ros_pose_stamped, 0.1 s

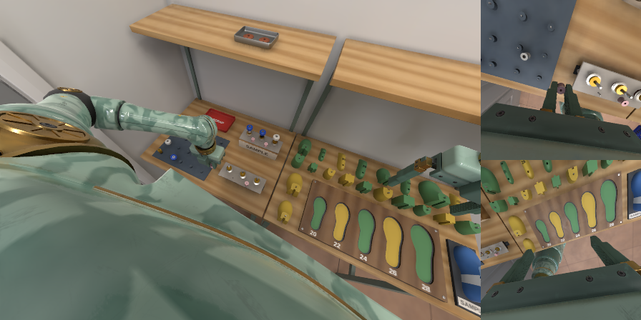R 405 -242 293, 0 0 -100, 0 -100 0, 110. L 295 300 71, 0 1 -100, 20 -98 -1, 15. Base. Head 32 59. Camera 94 36 632, 43 27 -86, 54 -84 0
right_pose: {position: {x: 0.4052, y: -0.2421, z: 0.2928}, orientation: {x: 1.000, y: 0.000, z: 0.000, w: 0.000}}
right_gripper: {position: 0.1100}
left_pose: {position: {x: 0.2954, y: 0.2995, z: 0.0710}, orientation: {x: -0.995, y: -0.100, z: -0.003, w: 0.003}}
left_gripper: {position: 0.0148}
base: {forward: 0.0000, left: 0.0000, turn_left: 0.000}
head: {pan: 0.566, tilt: 1.034}

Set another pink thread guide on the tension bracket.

right_pose: {position: {x: 0.4052, y: -0.2423, z: 0.2923}, orientation: {x: 1.000, y: 0.000, z: 0.000, w: 0.000}}
left_pose: {position: {x: 0.3006, y: 0.2493, z: 0.0726}, orientation: {x: -0.997, y: -0.074, z: 0.001, w: 0.001}}
left_gripper: {position: 0.0086}
base: {forward: 0.0001, left: 0.0000, turn_left: 0.000}
